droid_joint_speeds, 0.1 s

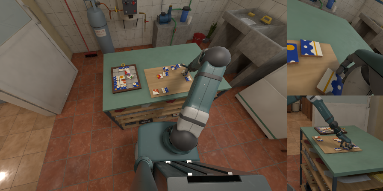R joints 24 49 91 2 16, 673 -247 14, 11 14 -98, 80 -60 0, 29, tips 16 16 108, 16 78 110, 7 43 68. Torso joints 608. Base. Camera 7 172 723, 50 -1 -87, -2 -100 0

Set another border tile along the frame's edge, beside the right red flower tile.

[0.00, -0.02, 0.05, -0.05, -0.08, 0.70, 0.000, 0.000, 0.000, 0.000, 0.002, -0.011, 0.000, 0.000, 0.000, 0.000, 0.000, 0.000, 0.00]
